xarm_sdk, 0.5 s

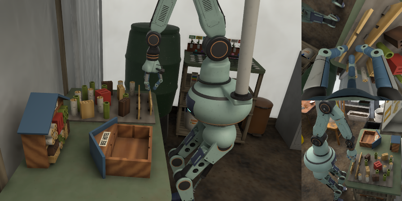R 277 -28 119, -1 0 -100, 100 -5 -1, 23, tips 0 -20 147, 17 10 147, -17 10 147. Base. Camera 407 1110 581, -11 -90 -43, -99 9 7
arm.set_servo_cartesian([277.3, -27.6, 119.5, -179.4, 0.3, 87.3])
arm.set_gripper_position(137)
arm.move_thumb(0.0, -19.8, 146.8)
arm.move_index(16.6, 9.7, 146.8)
arm.move_middle(-16.6, 9.7, 146.8)
base.move(0.0, 0.0, 0.0)

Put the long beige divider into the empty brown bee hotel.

arm.set_servo_cartesian([277.3, -28.7, 107.9, -179.4, 0.3, 87.5])
arm.move_thumb(0.0, -19.9, 146.8)
arm.move_index(17.0, 9.8, 146.9)
arm.move_middle(-17.0, 9.8, 146.9)
base.move(-0.1, -0.1, 0.0)
